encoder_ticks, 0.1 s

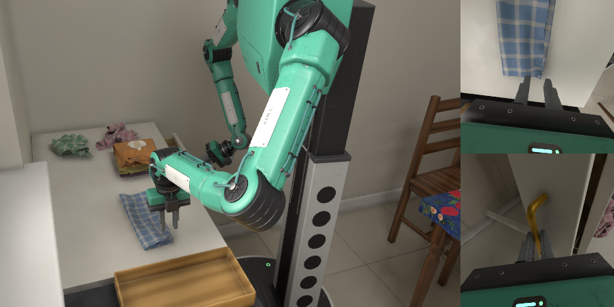R joints 10 50 -109 88 -50 -80 42, 207 -385 701, 77 -23 -59, 62 10 77, 12. L joints 38 40 -84 108 43 -77 -10, 391 158 838, -1 0 -100, -99 -15 1, 25. Torso joints 838. Base. Camera 506 1152 1633, -24 -84 -49, -97 23 7
2162,2611,810,3055,1479,1142,2531,12,2476,2507,1092,3282,2542,1176,1938,25,838,0,0,2048

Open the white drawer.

2136,2615,806,3059,1469,1126,2544,0,2476,2508,1092,3284,2541,1176,1938,25,838,0,0,2048
